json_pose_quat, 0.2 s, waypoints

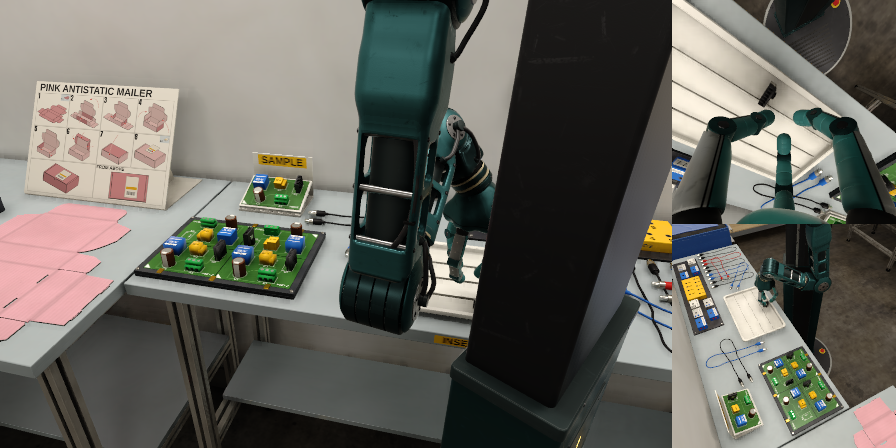R 78 -195 82, 1 0 -100, 83 56 1, 27, tips 0 -22 152, 19 11 152, -19 11 152. Base. Camera -211 431 534, 60 -64 -49, -73 -68 -1
{"arm": {"position": [0.078, -0.195, 0.082], "rotation": [0.002, 0.469, 0.883, 0.004], "gripper": 0.027, "thumb": [0.000, -0.022, 0.152], "index": [0.019, 0.011, 0.152], "middle": [-0.019, 0.011, 0.152]}, "base": [0.000, 0.000, 0.000]}

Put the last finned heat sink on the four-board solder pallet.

{"arm": {"position": [0.053, -0.202, 0.065], "rotation": [-0.001, 0.510, 0.860, -0.001], "gripper": 0.026, "thumb": [0.000, -0.021, 0.152], "middle": [-0.018, 0.010, 0.152]}}
